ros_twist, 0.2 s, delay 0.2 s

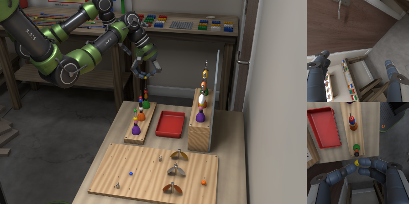R 590 -5 148, -3 2 -100, -80 59 4, 2, tips 0 -11 129, 12 10 131, -12 7 130. L 642 222 226, 83 0 -56, -56 0 -83, 126, tips 0 75 145, 12 -74 147, -12 -74 147. Base. Camera 126 -1176 826, 33 78 -53, 92 -40 -1

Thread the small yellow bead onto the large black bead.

right_twist: {linear: {x: -0.002, y: 0.002, z: -0.010}, angular: {x: 0.00, y: 0.00, z: 0.00}}
right_gripper: {position: 0.000}
right_thumb: {thumb_x: 0.000, thumb_y: 0.000, thumb_z: 0.000}
right_index: {index_x: 0.000, index_y: 0.000, index_z: 0.000}
right_middle: {middle_x: 0.000, middle_y: 0.000, middle_z: 0.000}
left_twist: {linear: {x: 0.000, y: 0.000, z: 0.000}, angular: {x: 0.00, y: 0.00, z: 0.00}}
left_gripper: {position: 0.126}
left_thumb: {thumb_x: 0.000, thumb_y: 0.000, thumb_z: 0.000}
left_index: {index_x: 0.000, index_y: 0.000, index_z: 0.000}
left_middle: {middle_x: 0.000, middle_y: 0.000, middle_z: 0.000}
cmd_vel: {linear: {x: 0.000, y: 0.000}, angular: {z: 0.00}}
